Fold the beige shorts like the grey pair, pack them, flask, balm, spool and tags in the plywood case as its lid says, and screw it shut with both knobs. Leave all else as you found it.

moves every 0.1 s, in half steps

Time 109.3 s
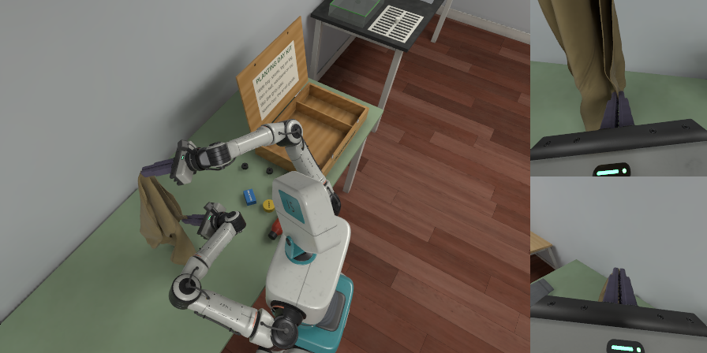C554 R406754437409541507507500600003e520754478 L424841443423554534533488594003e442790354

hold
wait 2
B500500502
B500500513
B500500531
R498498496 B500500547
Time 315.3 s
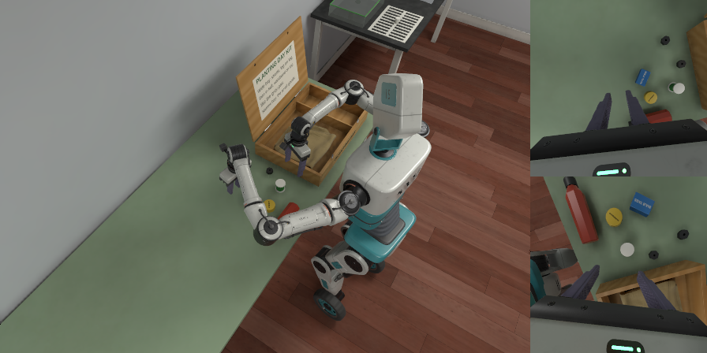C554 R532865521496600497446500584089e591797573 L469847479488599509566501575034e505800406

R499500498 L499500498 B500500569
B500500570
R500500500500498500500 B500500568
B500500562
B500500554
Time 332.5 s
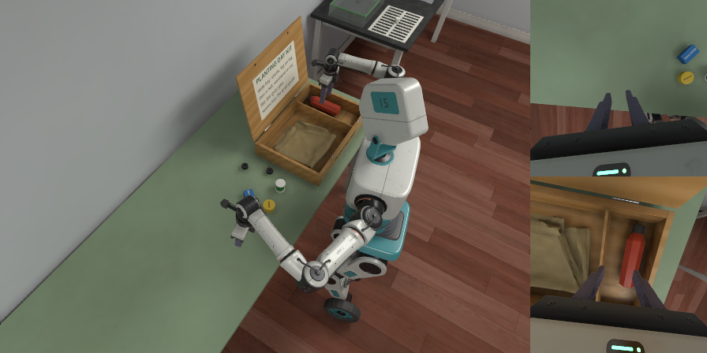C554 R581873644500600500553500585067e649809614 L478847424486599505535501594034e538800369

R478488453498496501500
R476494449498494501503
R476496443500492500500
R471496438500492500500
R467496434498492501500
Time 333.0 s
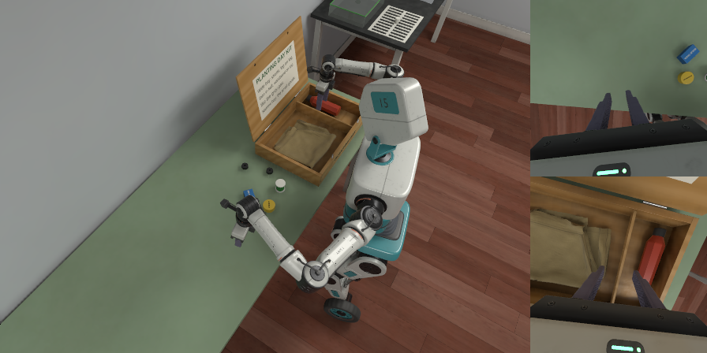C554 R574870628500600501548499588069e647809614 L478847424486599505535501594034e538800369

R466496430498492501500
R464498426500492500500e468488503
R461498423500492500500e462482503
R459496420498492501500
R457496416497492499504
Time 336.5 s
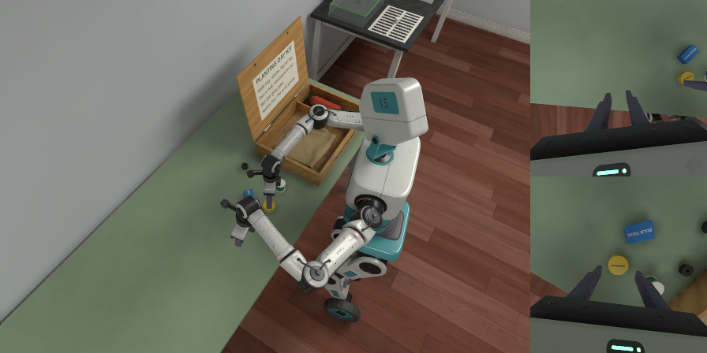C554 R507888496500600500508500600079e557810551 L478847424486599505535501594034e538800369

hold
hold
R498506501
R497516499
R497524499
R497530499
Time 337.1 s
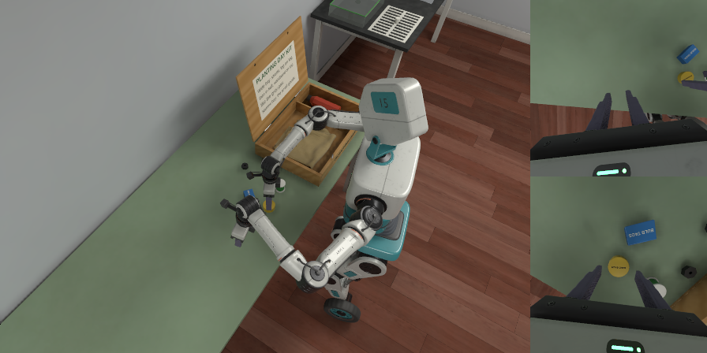C554 R506891495500600500508500600079e557812550 L478847424486599505535501594034e538800369

R497534499
R497536499
R497534497
R497532499
R497524499
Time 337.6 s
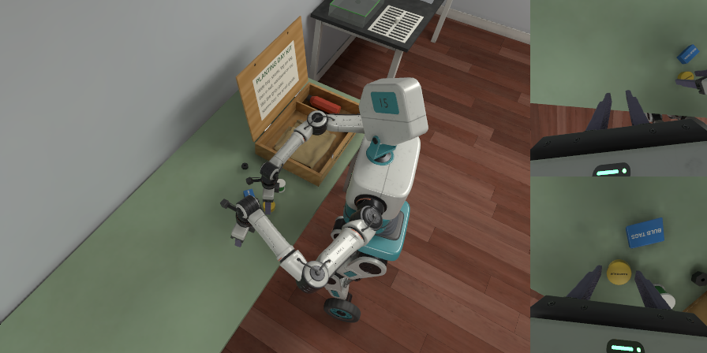C554 R506900495500600500508500600079e557817548 L478847424486599505535501594034e538800369

R497518499
R498510501
hold
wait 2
R500500500500500500493
hold
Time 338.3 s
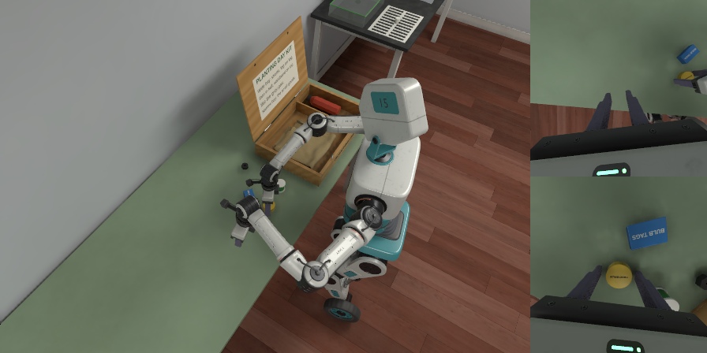C554 R505903495500600500508500600079e557819547 L478847424486599505535501594034e538800369

hold
hold
R500500500500500500493
hold
R500500500500500500493
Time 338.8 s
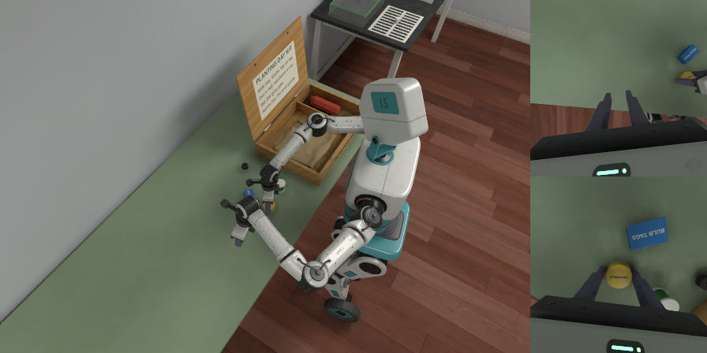C554 R505903495500600500508500600058e557819547 L478847424486599505535501594034e538800369

hold
R500500500500500500493
hold
hold
hold
R500500500500500500493
R500500500500500500504
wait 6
R500490500
R500480500
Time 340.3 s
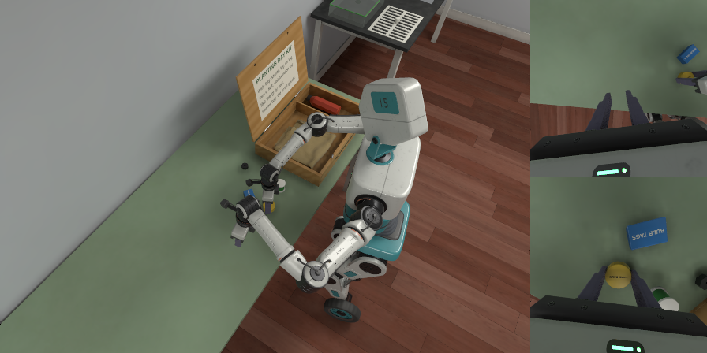C554 R505903495500600500508500600056e557818547 L478847424486599505535501594034e538800369

R500472500
R501466502
R502460504
R502458504
R502460506
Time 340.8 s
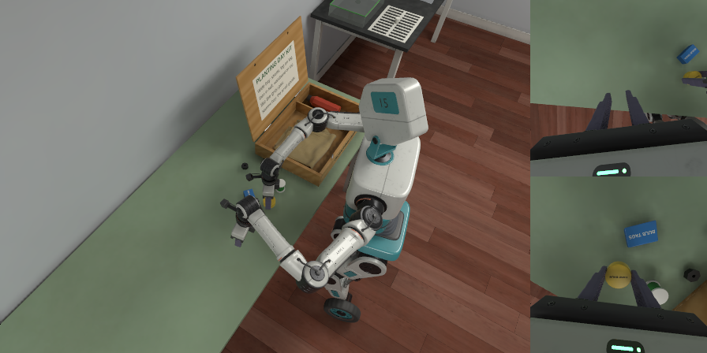C554 R506893496500600500508500600056e557813550 L478847424486599505535501594034e538800369

R503462507
R503464507
R505466511
R511464521
R517462534
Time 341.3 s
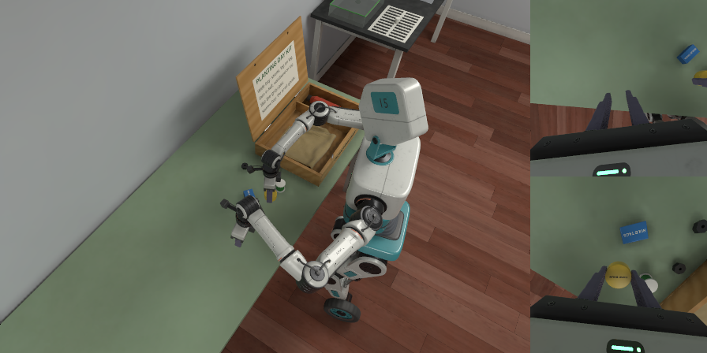C554 R507883498500600500508500600056e558807554 L478847424486599505535501594034e538800369

R524462551500502500500
R529464564
R534466575499502498500
R537468582499502498500
R541474585
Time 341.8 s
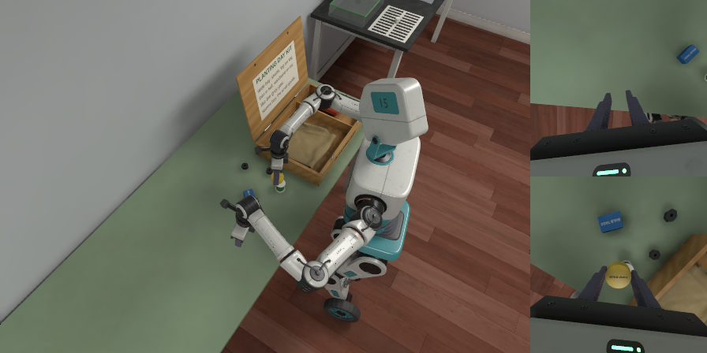C554 R516872517499600499510501600056e566801574 L478847424486599505535500594034e538800369

R541482585501502497500
R537488582501504497500
R536494578e552490560
R537498576502502499500
R537500576502502499500
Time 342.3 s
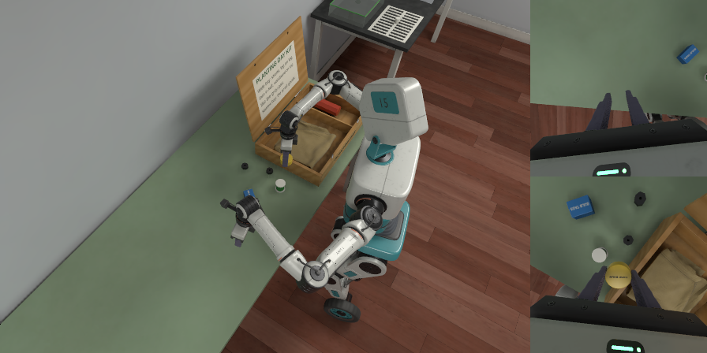C554 R525870538500600499512501599056e580799593 L478847424486599505535500594034e538800369

R535500576500502500500
R536500578500502500500
R538500579
R538500579501502497500
R539500581501504497500
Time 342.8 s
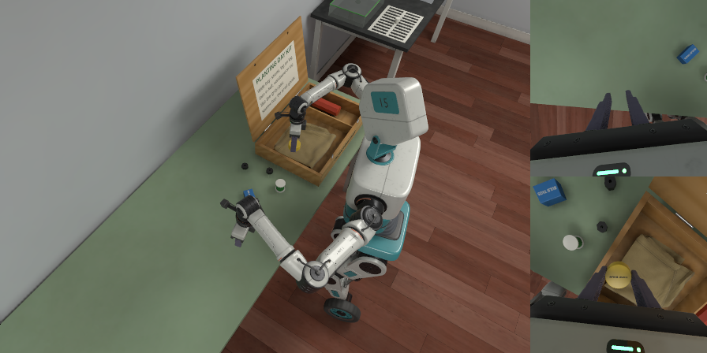C554 R537870562500600500514500599056e598801606 L478847424486599505535500594034e538800369

R538500584
R538500584500502500500
R541500585500502500500
R542500587e571500518
R542498588502502499500e569502514
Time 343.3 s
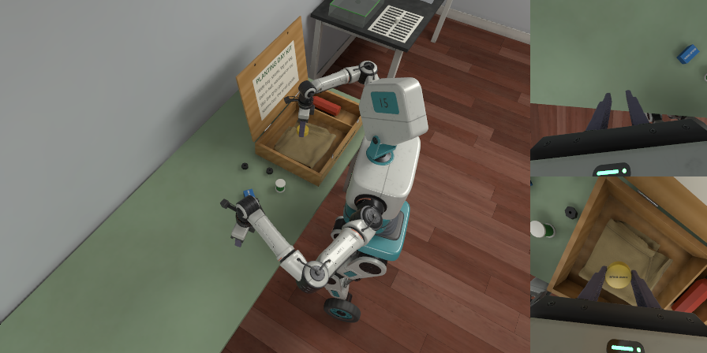C554 R548870586500600499516501599056e618803613 L478847424486599505535501594034e538800369

R542498588502504499500e566510511
R542500588
R541500585
R538500577500502500500
R529500564
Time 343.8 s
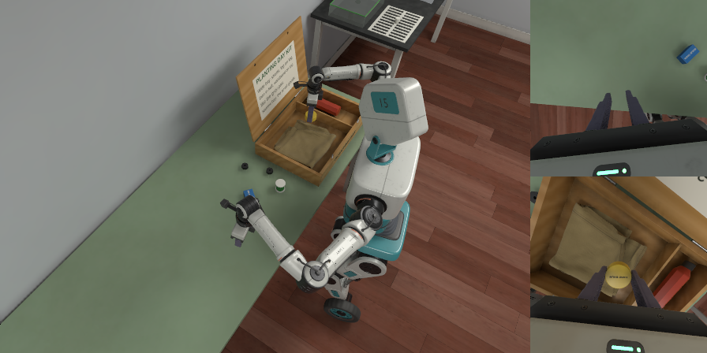C554 R559870610500600499518501598056e634806615 L478847424486599505535501594034e538800369

R522500545502502499500
R512500523
R503498507
hold
hold
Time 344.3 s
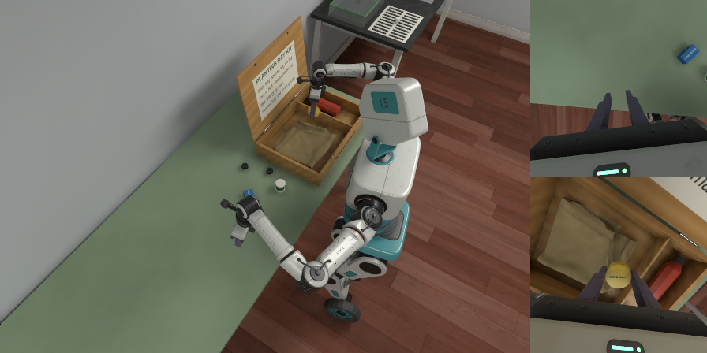C554 R562870616500600500519500598056e637807615 L478847424486599505535501594034e538800369

B500500499
B500500491
B500500476
R503500501 L499500503 B500500460
B500500448
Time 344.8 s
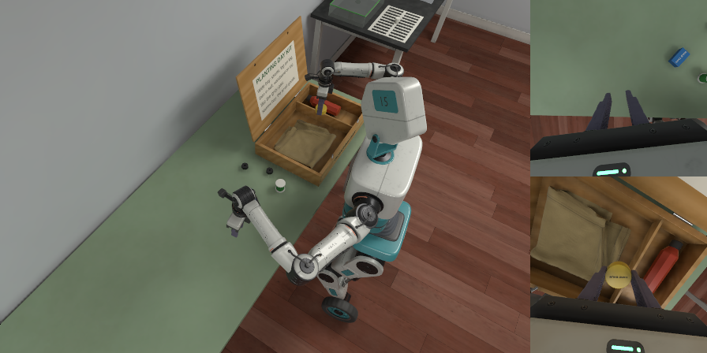C554 R572869620500600500526500597056e647807614 L474847435486599506541500591034e530800375

R503500501 B500500439
L501500502 B500500435
B500500435
R500500500 B500500441
B500500451
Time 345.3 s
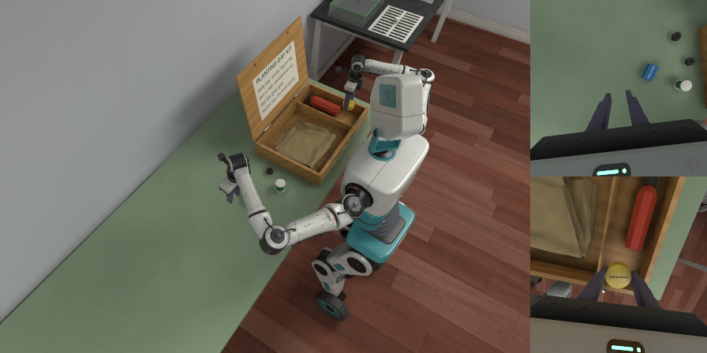C554 R611870628500600500550500587056e679807604 L469847475488599509564501577034e509800401

B500500464
R497500499 L499500498 B500500479
L498500496
hold
R497498499
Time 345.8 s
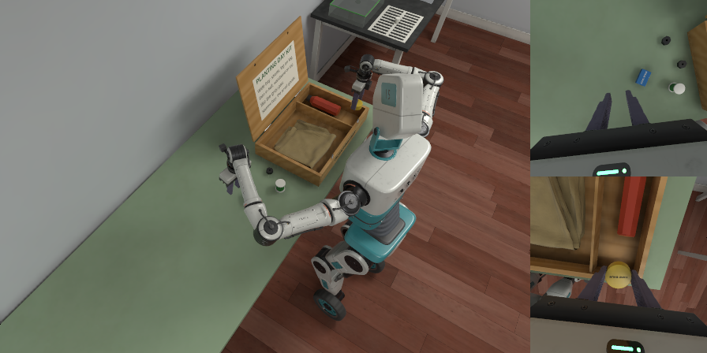C554 R619870629500600500554500584056e688807600 L468847483489599509568501574034e503800409

hold
R501500502
hold
hold
hold
R500510500
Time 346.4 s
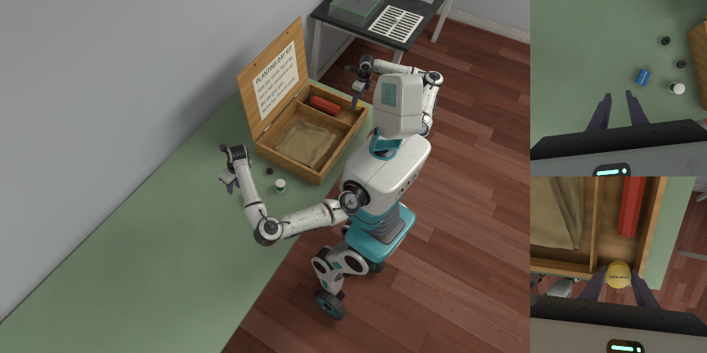C554 R619870629500600500554500584056e688807600 L469847483489599510568501574034e504800409

R501522502
R502532504
R502540504
R502546504
R502546504
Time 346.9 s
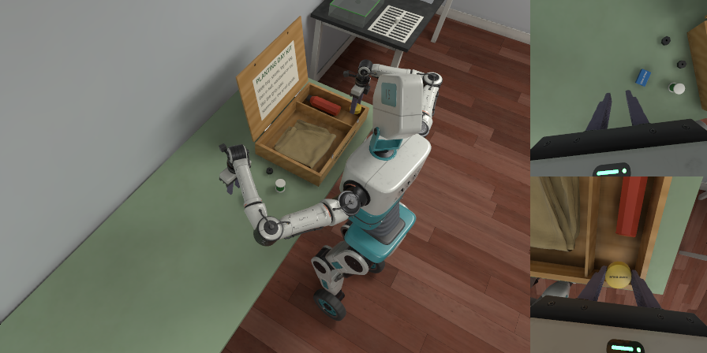C554 R619878629500600500554500584056e688809600 L469847483489599510568501574034e504800409

R501544502
R500542500
R500540500
R501540502
R501538502
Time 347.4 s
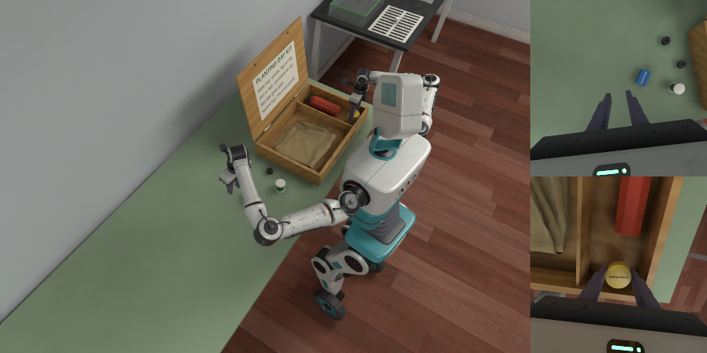C554 R619891630500600500554500584056e687811600 L469847483489599510568501574034e504800409

R500536500
R500532500
R500528500
R500522500
R500516500
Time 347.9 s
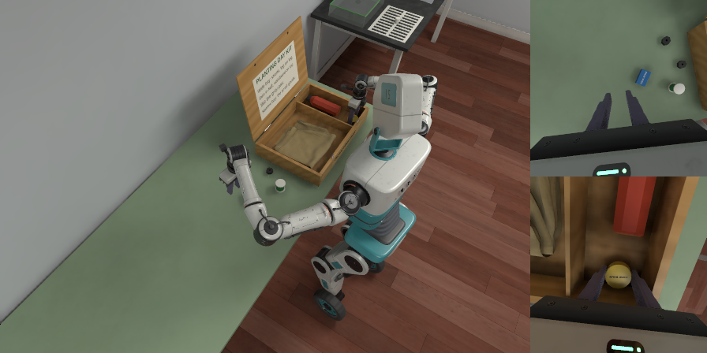C554 R619900630500600500554500584056e686813601 L469847483489599510568501574034e504800409

hold
hold
hold
R500500500500498500510
R500500500500498500509
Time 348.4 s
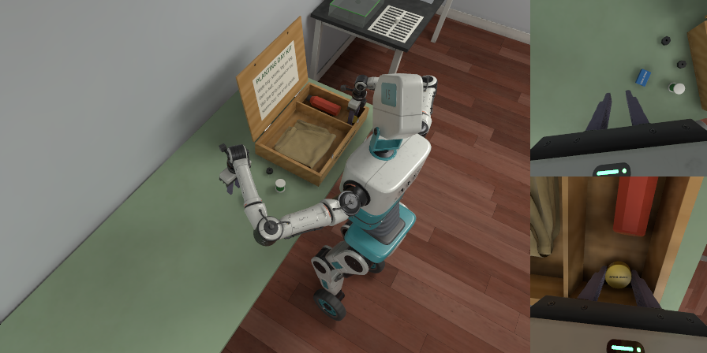C554 R619901630500600500554500584056e686814601 L469847483489599510568501574034e504800409

R500500500500500500500
hold
hold
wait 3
R500486500
R500470500
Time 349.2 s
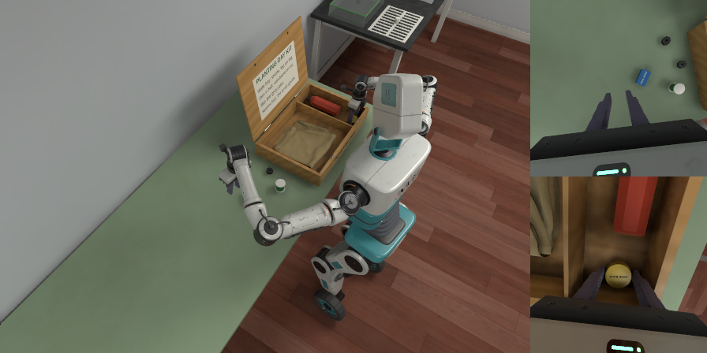C554 R619900630500600500554500584065e686813601 L469847483489599510568501574034e504800409

R500458500
R499450498
R499444498
R500442500e502482499 Le500500500
R497444499
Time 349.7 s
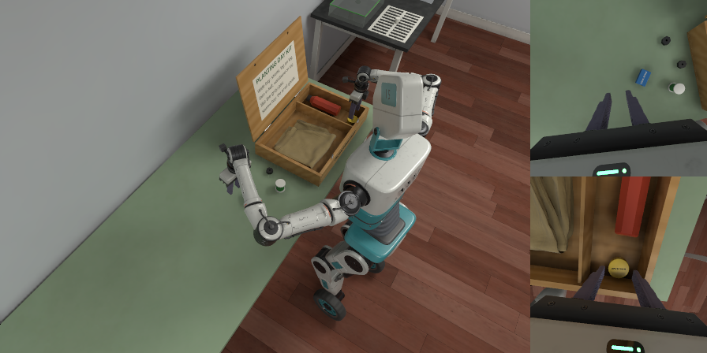C554 R619886630500600500554500584065e688810600 L469847483489599510568501574034e504800409

R491446495
R476448484499498498500
R458448472
R442454462500498500500
R435464454500496500500
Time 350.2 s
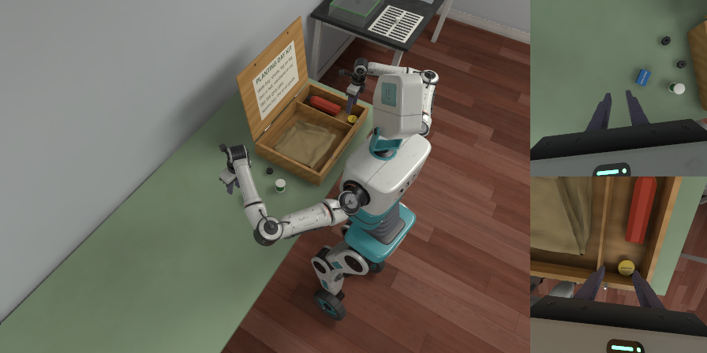C554 R610871624500600500553500585065e682807602 L469847483489599510568501574034e504800409

R437478451500494500500
R442492451500492500500e453484512
R443498448498490501500
R441498445498490501500
R442498442500490500500
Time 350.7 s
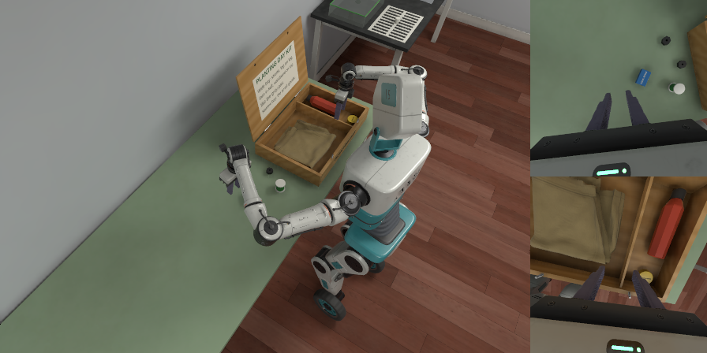C554 R594868610500600500546500589065e668803606 L469847483489599510568501574034e503800409

R444498439500490500500
R443498438498490501500
R442498436498488501503
R441500434500488500500
R440500432501490502500e432488494
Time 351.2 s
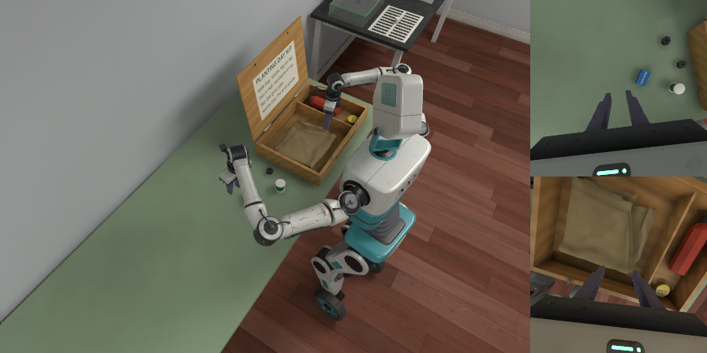C554 R577867592501600500536500593065e650802606 L469847483489599510568501574034e504800409

R440498430499490503500e433484490
R441498429498490501500e426492486
R441500429500490500500e425498482
R441500429500490500500e425498478
R441500429498490501500e425496471
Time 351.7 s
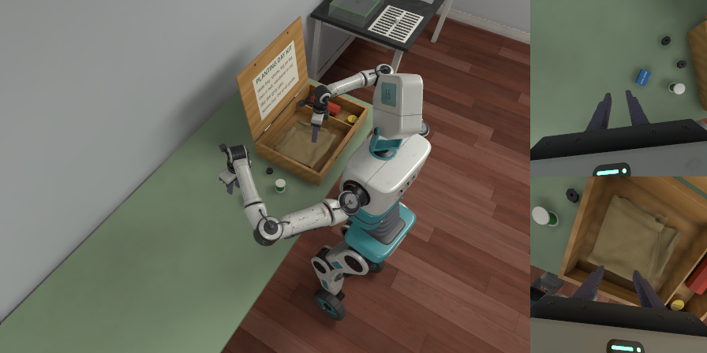C554 R561867572501600500527499596068e629799602 L469847483489599509568501574034e504800409

R441500429499490503500
R440498430501488502500
R440498430500488500500
R440502430498490501500
R440504430499490503500
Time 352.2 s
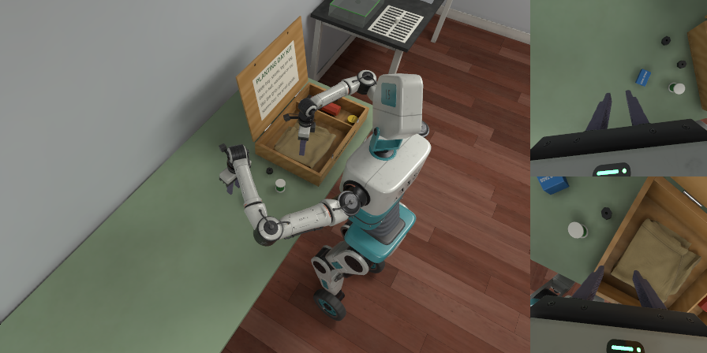C554 R544867552501600500517500599068e609799590 L468847483489599510568501574034e503800409

R436508427501488502500
R435514425501488502500
R439520428501488502500
R443522433499488503500
R451526443498490501500
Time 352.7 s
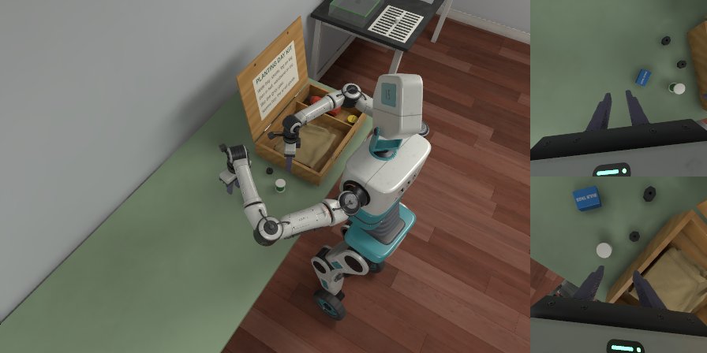C554 R527871532501600500505500600068e591802571 L468847483489599510568501574034e503800409

R462530453500494500500
R472536464501496502500
R480542474
R488538481
R493528488
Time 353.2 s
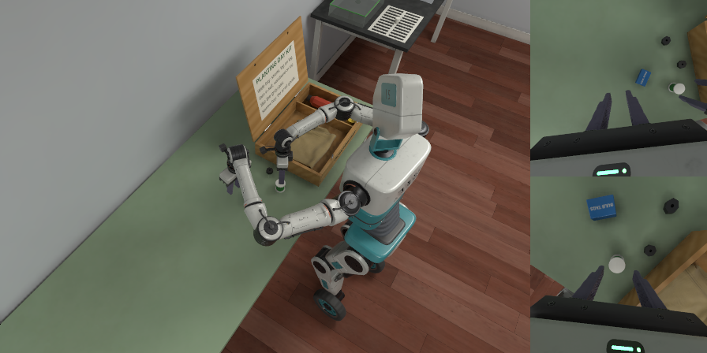C554 R520881523501600500502500600068e584808560 L469847483489599510568501574034e503800409

R496516495
hold
R500500500
hold
hold
Re501506502
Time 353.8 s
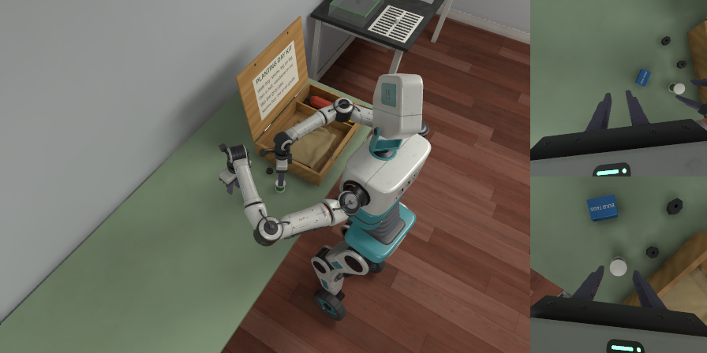C554 R519883522500600500502500600068e584809560 L469847483489599510568501574034e504800409

Re500518504
Re501526502 Le500500500
R500508500
R500518500
R499528498
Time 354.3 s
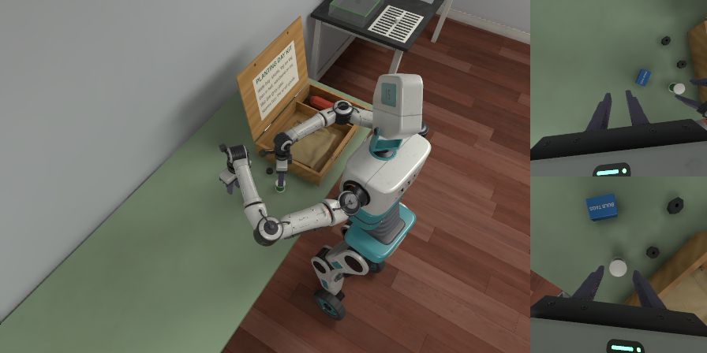C554 R520885522500600500502500600068e584814560 L469847483489599510568501574034e504800409

R498536496
R499542498
R500544500
R499544498
R499540498
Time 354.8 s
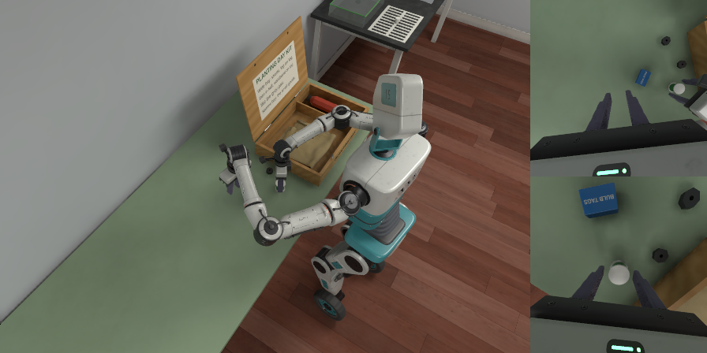C554 R519897521500600500502500600068e584820558 L469847483489599510568501574034e504800409

R499532498
R500522500
R500512500
hold
hold
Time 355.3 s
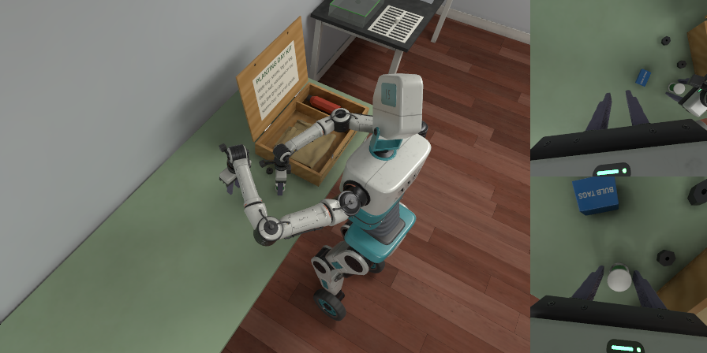C554 R519902521500600500502500600068e584823557 L469847483489599510568501574034e504800409

hold
R500500500498502501493
hold
R500500500500500500500
hold
hold
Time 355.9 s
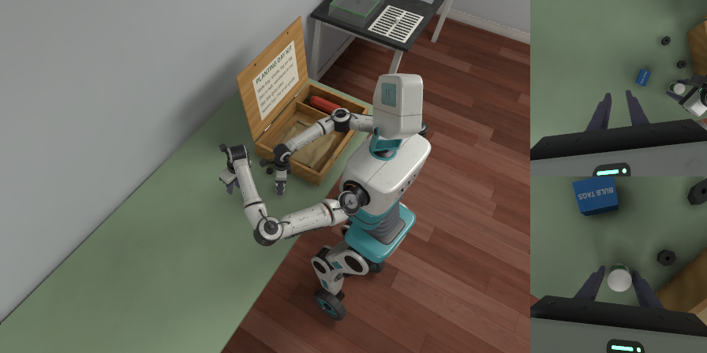C554 R519902521500600500503500600061e584823558 L469847483489599510568501574034e504800409

R500500500500500500493
hold
R500500500500500500493
hold
R500500500500500500493
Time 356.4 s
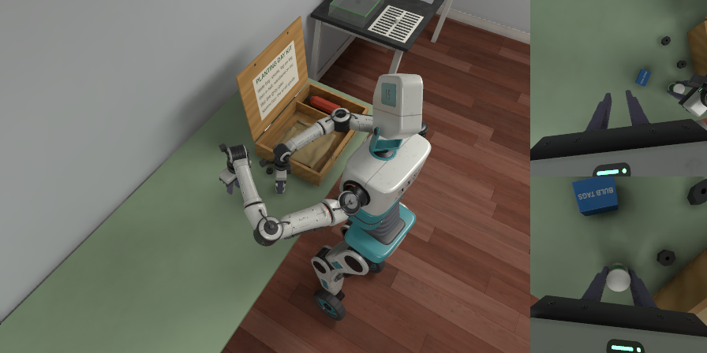C554 R519902521500600500503500600048e584823558 L469847483489599510568501574034e504800409

hold
hold
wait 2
R500490500
R500476500
R501464502
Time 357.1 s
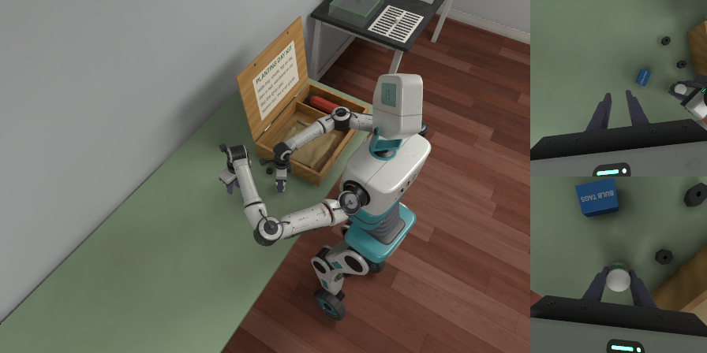C554 R519898521500600500502500600047e584821558 L469847483489599510568501574034e504800409

R501458502
R502454504
R503452503
R503452503
R504454505
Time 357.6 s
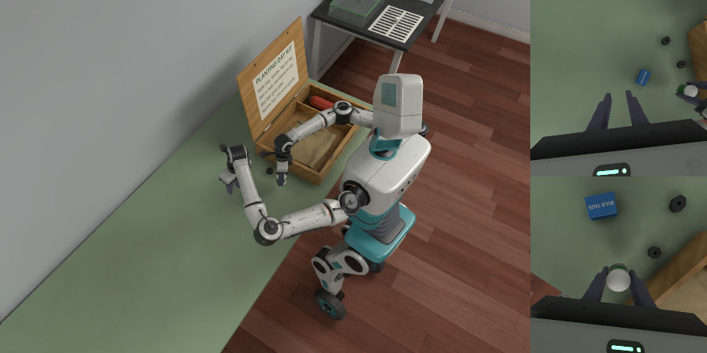C554 R520887522500600500503500600047e584815561 L469847483489599510568501574034e504800409

R511458515502502499500
R517458525502504499500
R527458538500506500500
R537460550500508500500
R545464559499508498500
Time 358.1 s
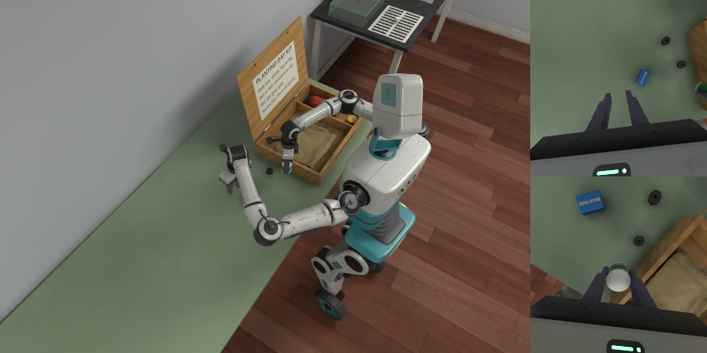C554 R527874532499600500508500600047e590808571 L469847483489599510568501574034e504800409

R549472564499508498500
R549484564499508498500
R548494562499510498500e550506555
R549498564499512498500
R553500567501510497500
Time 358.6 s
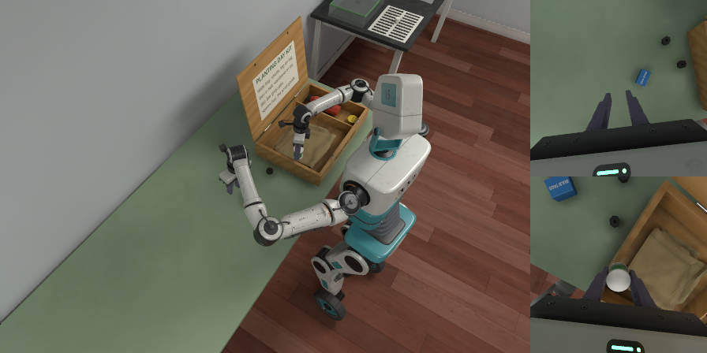C554 R541871550500600500517500599047e604807587 L468847483489599510568500574034e504800409

R556500570502510499500
R558500573500512500500
R559500577499512498500
R561500576499510498500
R562500578502512499500
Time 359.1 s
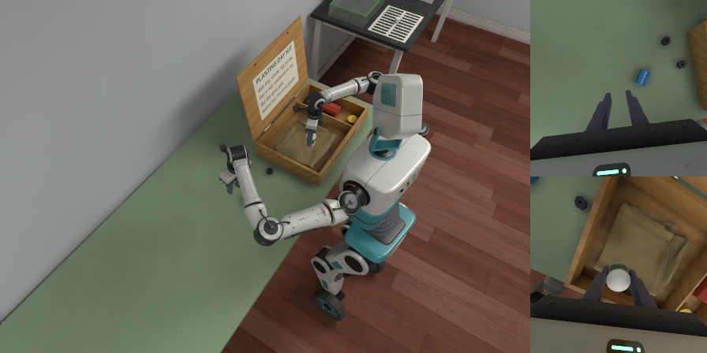C554 R556871569500600500527500596047e624808600 L468847483489599510568500574034e504800409

R563498580502512499500
R564498579499510498500
R564500579499512498500
R562500578502512499500
R559500577502510499500
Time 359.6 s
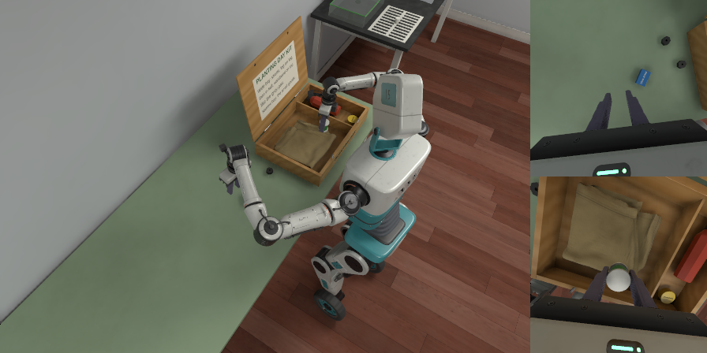C554 R575871593500600500538500592047e647809607 L469847483489599510568500574034e504800409

R558500573500510500500
R557500571500512500500
R555500568501512497500e556496498
R552500565501512497500e549496497
R546502561500510500500e541498495
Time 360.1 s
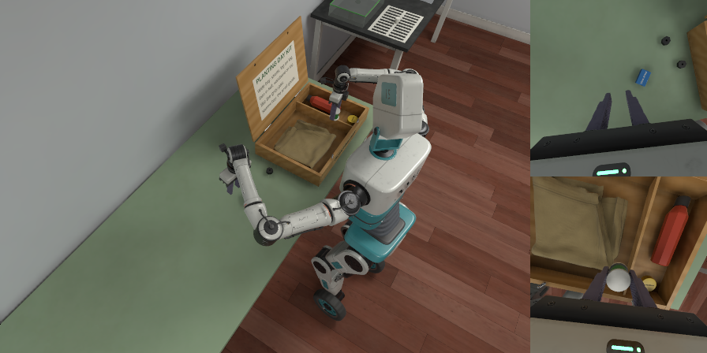C554 R590871613500600500548500588047e664809607 L469847483489599510568501574034e504799409

R542504556500508500500
R539512551502506499500
R538518547502504499500
R534524544500504500500
R528526540500504500500
